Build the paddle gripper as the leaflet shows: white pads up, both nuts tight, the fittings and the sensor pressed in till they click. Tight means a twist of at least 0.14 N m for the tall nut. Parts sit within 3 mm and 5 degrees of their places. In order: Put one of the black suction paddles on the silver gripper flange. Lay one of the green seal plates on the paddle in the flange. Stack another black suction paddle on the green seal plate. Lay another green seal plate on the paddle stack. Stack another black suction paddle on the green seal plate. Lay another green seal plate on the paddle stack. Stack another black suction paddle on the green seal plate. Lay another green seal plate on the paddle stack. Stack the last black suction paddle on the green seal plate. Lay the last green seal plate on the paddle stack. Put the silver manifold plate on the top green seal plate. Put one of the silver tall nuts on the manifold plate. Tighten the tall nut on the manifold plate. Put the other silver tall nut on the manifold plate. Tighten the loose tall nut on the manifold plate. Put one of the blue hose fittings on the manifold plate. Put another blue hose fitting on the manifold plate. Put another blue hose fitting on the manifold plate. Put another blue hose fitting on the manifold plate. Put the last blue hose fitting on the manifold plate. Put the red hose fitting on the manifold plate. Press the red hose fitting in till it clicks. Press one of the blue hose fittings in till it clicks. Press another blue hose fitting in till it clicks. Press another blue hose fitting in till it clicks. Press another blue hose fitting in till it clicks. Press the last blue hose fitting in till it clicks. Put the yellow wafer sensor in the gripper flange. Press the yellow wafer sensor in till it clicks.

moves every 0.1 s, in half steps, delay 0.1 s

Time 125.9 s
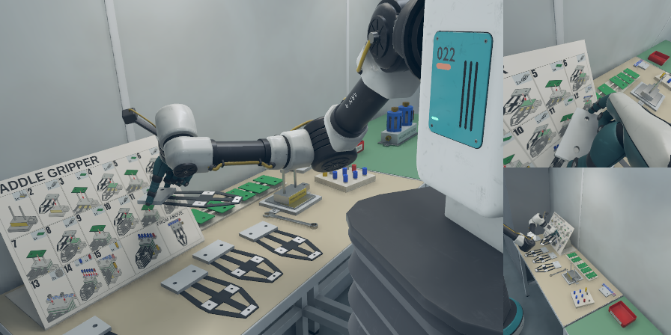C520 R445593480456590504518505598058t515497624i515595625m506545563r490542556l478542551e539567466

hold
hold
hold
hold
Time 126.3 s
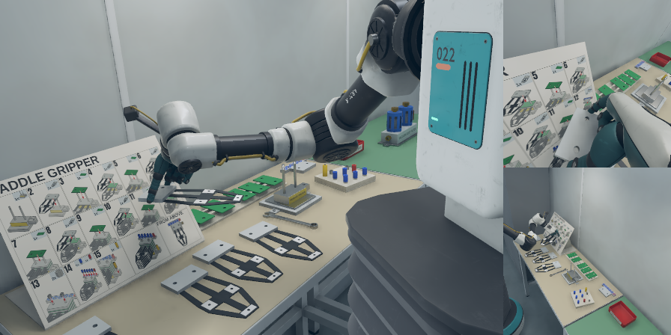C520 R445592480455589503517505598058t515497624i515595625m506545563r490542556l478542551e540563469

hold
R499496498
hold
hold
hold
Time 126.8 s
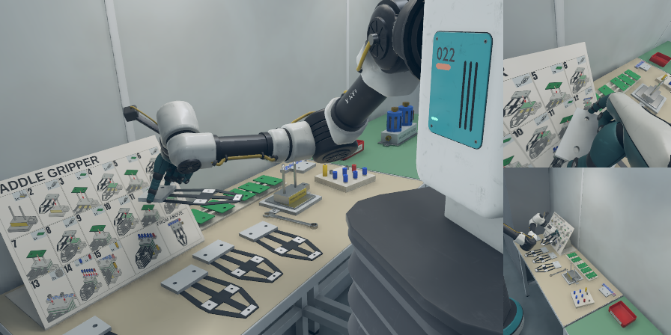C520 R445592480456590503517505598058t515497624i515595625m506545563r490542556l478542551e540563469

R500498497 B500499497
B499496488
B499491474
B498485459
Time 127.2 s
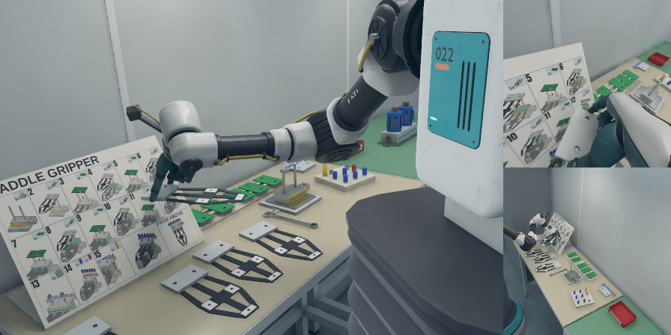C520 R447592483456590504520505598058t515497624i515595625m506545563r490542556l478542551e541564470

B497481446
B495478435
B495476429
R504492495 B495474426
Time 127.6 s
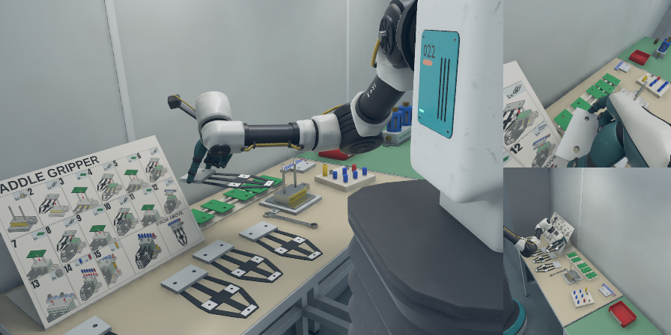C520 R468593512457590511536505593058t515497624i515595625m506545563r490542556l478542551e557563481

B495474425
B495475427
B496477433
B496480442
